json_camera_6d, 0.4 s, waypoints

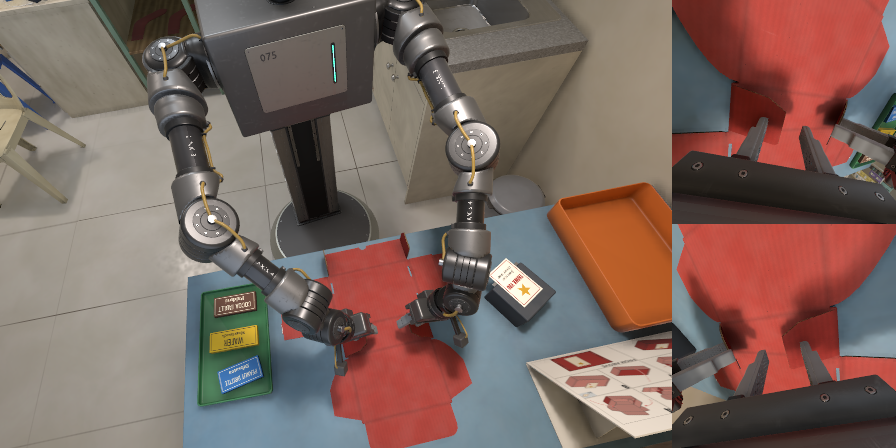R 72 280 875, 47 34 81, -86 40 33, 45. L 191 255 880, -37 53 76, -90 -2 -43, 45. Base. Camera 1717, -6 -49 -87
{"right": {"position": [0.072, 0.280, 0.875], "rotation": [0.208, 0.852, -0.480, -0.857, 0.395, 0.331], "gripper": 0.045}, "left": {"position": [0.191, 0.255, 0.880], "rotation": [0.206, 0.851, -0.484, -0.904, -0.024, -0.427], "gripper": 0.045}, "base": [0.000, 0.000, 0.000]}

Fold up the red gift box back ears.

{"right": {"position": [0.084, 0.287, 0.896], "rotation": [0.206, 0.849, -0.486, -0.855, 0.398, 0.333], "gripper": 0.045}, "left": {"position": [0.180, 0.266, 0.900], "rotation": [0.206, 0.848, -0.489, -0.904, -0.027, -0.427], "gripper": 0.045}, "base": [0.000, 0.000, 0.000]}
